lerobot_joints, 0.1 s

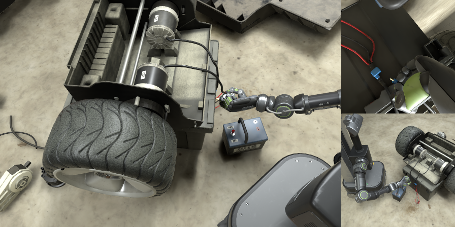R joints 26 76 116 117 90 -22 48, 518 -133 263, 100 -5 7, 7 96 -26, 0, tips 19 39 97, 23 59 96, 6 50 62, -12 48 55, -26 46 51. Torso joints 136. Camera 172 295 1119, 42 -23 -88, -63 -77 -10
{"j1.pos": 26.3, "j2.pos": 76.5, "j3.pos": 116.1, "j4.pos": 116.9, "j5.pos": 90.4, "j6.pos": -22.3, "j7.pos": 48.3, "grip.pos": 0, "thumb_x.pos": 18.8, "thumb_y.pos": 39.5, "thumb_z.pos": 96.6, "index_x.pos": 23.1, "index_y.pos": 59.2, "index_z.pos": 95.9, "middle_x.pos": 6.4, "middle_y.pos": 50.4, "middle_z.pos": 61.6, "ring_x.pos": -11.9, "ring_y.pos": 48.0, "ring_z.pos": 54.9, "little_x.pos": -25.7, "little_y.pos": 45.7, "little_z.pos": 50.6, "t1.pos": 136.0}

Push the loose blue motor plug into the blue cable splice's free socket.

{"j1.pos": 25.7, "j2.pos": 75.3, "j3.pos": 115.3, "j4.pos": 115.7, "j5.pos": 87.1, "j6.pos": -26.0, "j7.pos": 49.6, "grip.pos": 1, "thumb_x.pos": 19.3, "thumb_y.pos": 44.5, "thumb_z.pos": 94.1, "index_x.pos": 22.6, "index_y.pos": 54.2, "index_z.pos": 93.4, "middle_x.pos": 6.4, "middle_y.pos": 50.5, "middle_z.pos": 61.6, "ring_x.pos": -11.9, "ring_y.pos": 47.3, "ring_z.pos": 55.3, "little_x.pos": -25.5, "little_y.pos": 45.7, "little_z.pos": 50.5, "t1.pos": 136.0}
